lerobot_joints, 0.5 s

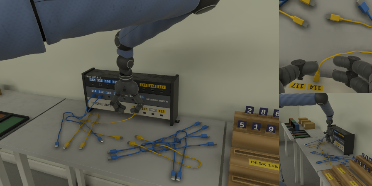R joints 101 48 -122 107 -59 -4 54, 748 -304 95, 11 6 -99, -6 100 5, 26, tips 0 -25 159, 15 23 160, -15 24 160. Torso joints 721. Base. Camera -197 -680 624, 87 29 -39, 30 -95 -4
{"j1.pos": 101.1, "j2.pos": 47.5, "j3.pos": -122.3, "j4.pos": 107.1, "j5.pos": -58.6, "j6.pos": -3.7, "j7.pos": 53.9, "grip.pos": 17, "thumb_x.pos": 0.0, "thumb_y.pos": -24.9, "thumb_z.pos": 158.7, "index_x.pos": 15.2, "index_y.pos": 23.4, "index_z.pos": 160.3, "middle_x.pos": -15.2, "middle_y.pos": 23.7, "middle_z.pos": 159.8, "t1.pos": 721.4, "forward.pos": 0.0, "left.pos": 0.0, "turn_left.pos": 0.0}

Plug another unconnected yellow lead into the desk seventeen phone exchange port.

{"j1.pos": 101.4, "j2.pos": 47.3, "j3.pos": -122.7, "j4.pos": 111.8, "j5.pos": -59.0, "j6.pos": -0.5, "j7.pos": 13.8, "grip.pos": 18, "thumb_x.pos": 0.0, "thumb_y.pos": -25.7, "thumb_z.pos": 158.6, "index_x.pos": 15.2, "index_y.pos": 24.3, "index_z.pos": 160.2, "middle_x.pos": -15.2, "middle_y.pos": 24.6, "middle_z.pos": 159.7, "t1.pos": 720.2, "forward.pos": -0.1, "left.pos": 0.0, "turn_left.pos": 0.0}
